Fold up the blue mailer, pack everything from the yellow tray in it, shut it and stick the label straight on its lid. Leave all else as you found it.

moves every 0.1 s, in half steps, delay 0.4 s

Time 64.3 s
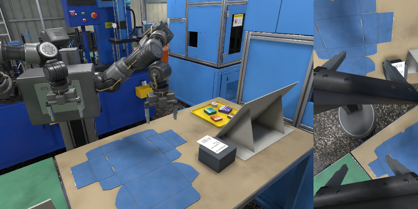C526 R395613454500600500597500522110e337531432 L501616448500600500597500522110e503533510

hold
R500498500 L500496500
R500490500e500490500 L500490500e500490500
R500480500e500480500 L500480500e500480500
R498470500e500470500 L498470500e502470500
R498462500e500462500 L498462500e500462500
R498454500e498454500 L498454500e498456500
R500444500e497450505 L500444500e496450501
R500446500e499450504 L500444500e496452501
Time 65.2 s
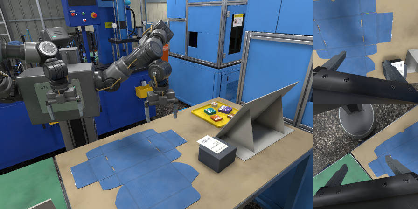C526 R395611454500600500597500522110e337529432 L501614448500600500597500522110e503531510

R500452500e500454502 L500452500e498454500
R500458500e502456498 L500456500e500456500
R500458500e502456498 L500458500e500456500
R500456500e500456500 L500456500e500456500
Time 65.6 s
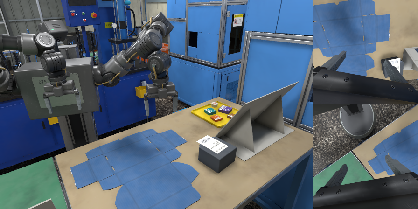C526 R395602454500600500597500522110e336520433 L501605448500600500597500522110e503523510

R498456500e500456500 L500456500e500456500
R498454500e500456500 L498454500e500456500
R500456500e500456500 L498456500e500456500
R500456500e500456500 L500456500e500456500
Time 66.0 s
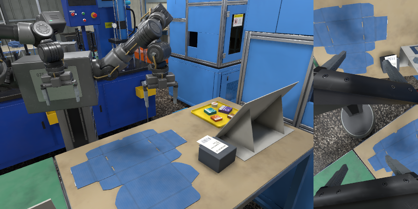C526 R395592454500600500597500522110e336511433 L501595448500600500597500522110e502514510

R500456500e500456500 L500456500e500456500
R500458500e500458498 L500458500e500456500
R500456500e500456500 L498456500e500456500
R498454500e500454500 L500454500e500456500
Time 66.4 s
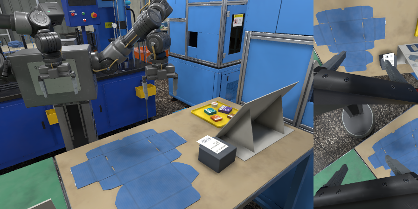C526 R395583454500600500597500522110e336502433 L501586448500600500597500522110e502505510

R498452500e500454500 L500452500e500454500
R498456500e500456500 L500454500e500454500
R500456500e500456500 L500454500e500456500
R500458500e500456500 L500456500e500456500
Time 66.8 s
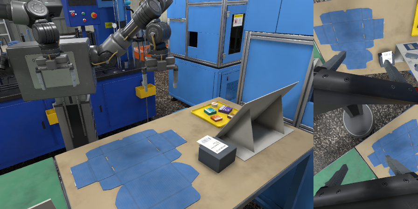C526 R395575454500600500597500522110e336493433 L501579448500600500597500522110e502496510

R500456500e500456500 L498458500e500458500
R500458500e502458500 L498458500e500456500
R500456500e502456500 L500456500e500456500
R500456500e500456500 L500456500e500456500
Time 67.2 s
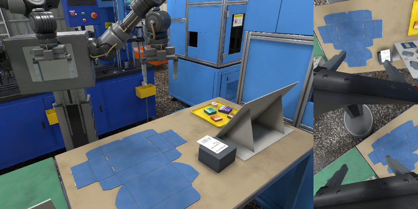C526 R395565454500600500597500522110e336484433 L501568448500600500597500522110e502487510

R500458500e500456500 L500458500e502458500
R498466500e503462495 L498466500e504462499
R498474500e505468495 L500474500e506468499
R500484500e504480497 L500484500e504480499
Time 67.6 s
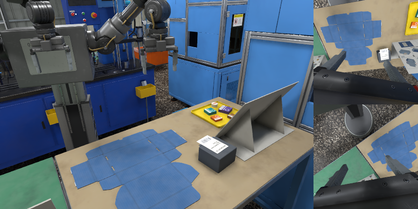C526 R395556454500600500597500522110e336475433 L501560448500600500597500522110e502478510

hold
hold
hold
B498500496
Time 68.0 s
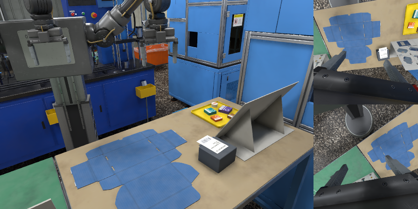C526 R395549454500600500597500522110e337467432 L501552448500600500597500522110e503470510

B494500486
B489500473
L496496501 B484501460
R495498503 L494496499 B480501450
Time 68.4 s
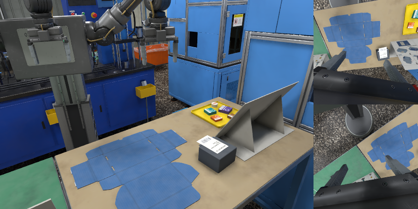C526 R395549454500600500597500522110e337466432 L501552448500600500597500522110e503469510

R494498501 B475501440
L496498501 B472502433
L498498502 B469502424
L498498502 B468502421
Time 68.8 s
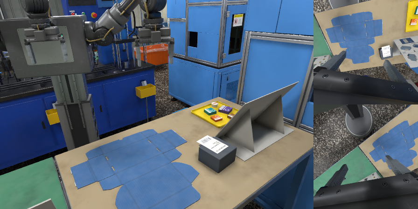C526 R390549456500600500599500516110e330466438 L496552443500600500599500516110e501469504

R498500502 B466503418
B465503417
B466503419
R500498502 B468502424
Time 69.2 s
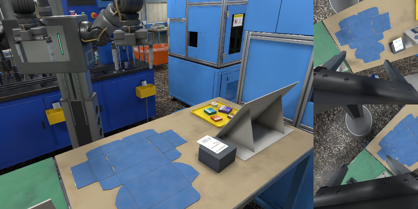C526 R376548462500600500600500500110e312466457 L478552432500600500600500500110e493469490

B469502426
B472502434
B476502440
B480501452
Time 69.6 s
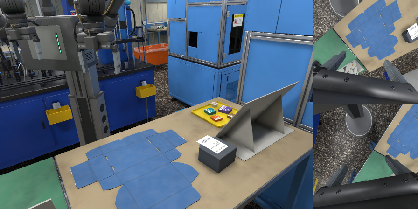C526 R357549477500600500597500474110e296466485 L448552421500600500597500474110e479469475

B485501464
R502500498 L504502499 B489501475
R504500497 B495501487
B496501500
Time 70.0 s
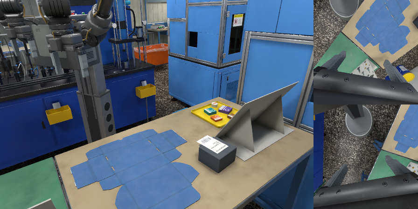C526 R346548491500600500590500456110e287466510 L424552418500600500590500456110e465469465

L502500498 B493500514
B486500527
R505498505 L505498505 B479500541
L510496510 B472499553
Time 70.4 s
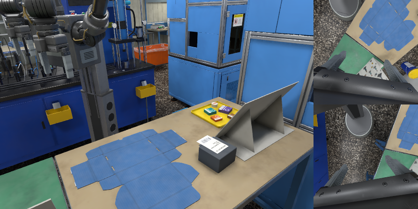C526 R343548497500600500586500449110e286466521 L415552419500600500586500449110e459469462

B467498566
R505498505 B462498575
B459497579
R500500500 L498498502 B457497583
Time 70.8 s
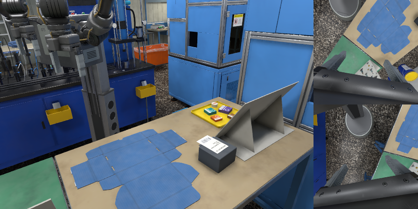C526 R349549498500600500589500454110e291466521 L426552425500600500589500454110e468469472

L499496504 B457497584
B457497583
B459497580
B462497574
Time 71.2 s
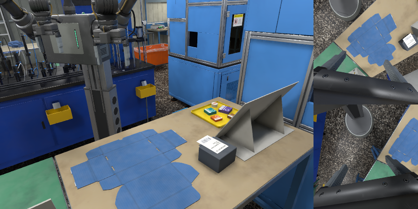C526 R371548510500600500596500472110e309466519 L461552453500600500596500472110e492469506

B465497567
R495500497 L495500497 B471498555
B477498542
L495500493 B484499529
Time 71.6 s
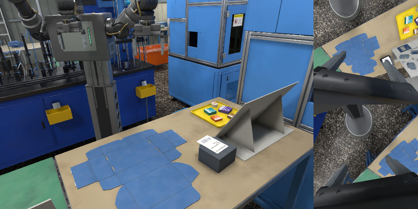C526 R392548528500600500600500495110e330466522 L493552493500600500600500495110e511469551

R495502493 B491499516
L496500491 B500499507
R496502493 B511499508
B525500518
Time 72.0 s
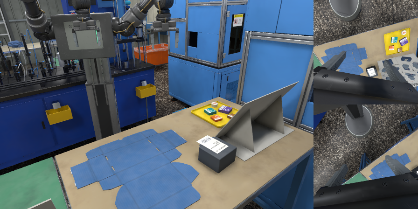C526 R405548543500600500599500511110e344466527 L510552525500600500599500511110e518469586

B539500530
B550501539
L507506493 B558502545
R505502495 B564502551
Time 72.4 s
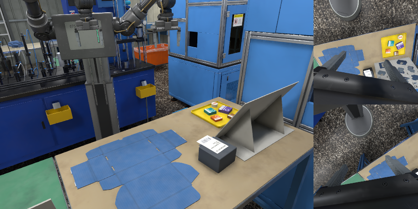C526 R406548544500600500599500515110e347466527 L512551530500600500599500515110e519469591

L502500502 B568503552
B569503552
B564502549
B559502544
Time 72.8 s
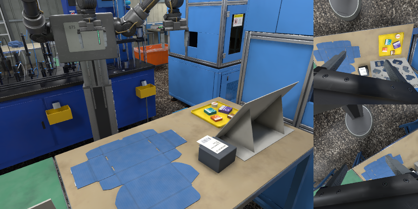C526 R417548528500600500597500524110e359466505 L524552524500600500597500524110e524469586

B550502539
B539501531
L495498507 B526501520
L493496505 B512500510
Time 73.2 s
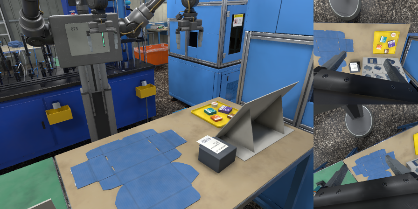C526 R436549507500600500593500537110e381466477 L542552518500600500593500537110e533469580

R493496505 L493496504
R491496506
hold
hold
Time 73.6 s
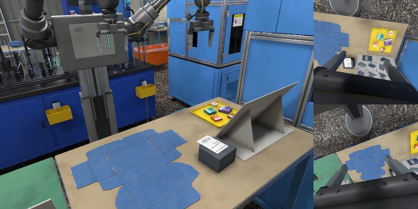C526 R449549496500600500589500546110e397466461 L554552516500600500589500546110e539469577

hold
R504502497
hold
hold
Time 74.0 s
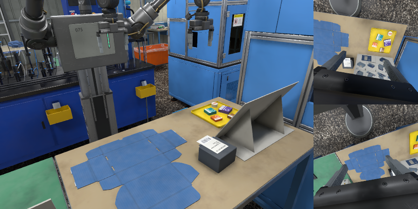C526 R448548497500600500589500546110e398466460 L553551517500600500589500546110e539469577

hold
hold
hold
L505502503
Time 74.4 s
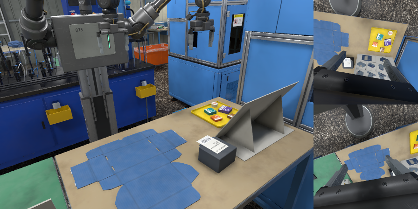C526 R449549496500600500589500546110e398466460 L554552516500600500589500546110e540469577

L509504513498498500500
L515508524496496501500
L519512535496494501500e505512538
L525520544496492501500e507516547
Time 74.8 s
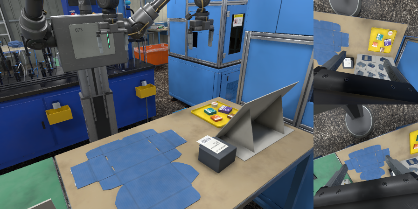C526 R449548496500600500589500546110e398466460 L553552516500600500589500546110e540469577

L528526549494492501500e509524557
L527536556493492504500e513536567
L524546560491490504500e514546571
L516558562491492506500e515556575
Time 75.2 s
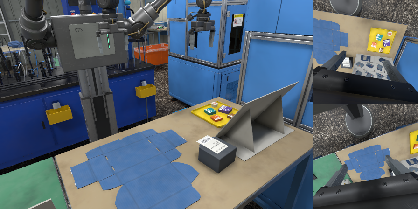C526 R449548496500600500589500546110e398466460 L555553519500600498588501548110e541471581

L507572558489494508500e516568572
L498584549490496510500e518578568
L485594540488498513500e518590562
L470602524489502515500e521602553
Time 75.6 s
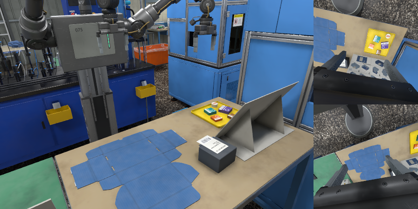C526 R449548496500600500589500546110e398466460 L561560531498600493584506553110e543478594

L451612508487508517500e522614538
L435612489487514517500e523618522
L418612469487518517500e524622506
L404606450485524515500e526626485
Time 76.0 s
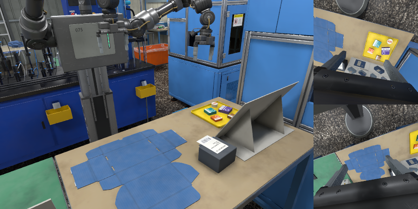C526 R449548496500600500589500546110e398466460 L562576541491598485582516555110e547493609

L391596434485530515500
L380580422484536511500e525612440
L370570420484540509500e521602422
L367550414483544505500e520582406
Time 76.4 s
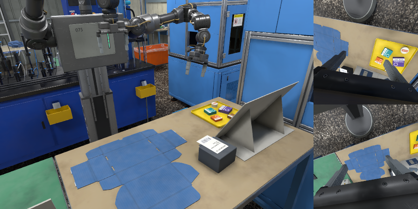C526 R449548496500600500589500546110e398466460 L549599540477595477583531546110e551517614

L367538425484546503500e515570393
L372526430484550499500e512554385
L378518441485552495500e508536376
L388512451484554491500e502518369
